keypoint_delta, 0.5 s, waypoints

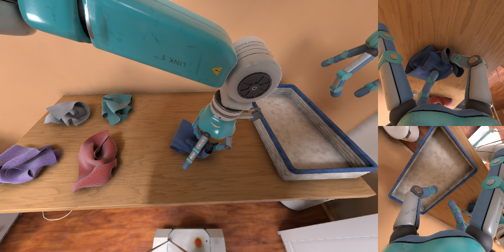R 335 158 237, -1 100 1, -100 -1 -1, 33, tips 0 -17 123, 98 0 107, 0 30 123, -98 0 107. L 45 300 219, -19 97 13, 80 23 -55, 36, tips 0 33 123, 98 0 107, 0 -17 123, -97 0 108. Base. Head 0 48. Camera 355, 0 74 67, 100 0 0

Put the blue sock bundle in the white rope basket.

R500500500495500500504500500t500500500i500500500m500500500r500500500 L472452512534497475526514484t500500500i500500500m500500500r497500497 B500500500 E500500
